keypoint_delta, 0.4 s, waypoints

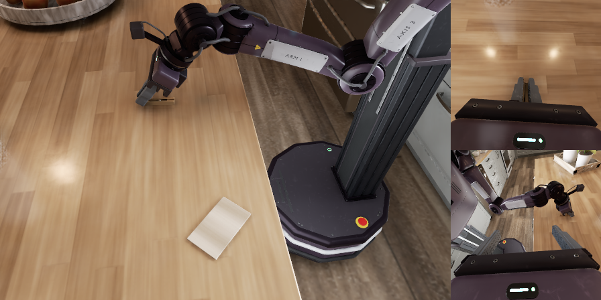R 10 235 860, 24 56 -79, -97 5 -25, 110. L -188 487 570, -63 78 -3, -4 0 100, 10. Camera 507, -1 76 65, 100 1 0

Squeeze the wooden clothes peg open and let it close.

R500500500500500500500500500 L500500500499500523500500478
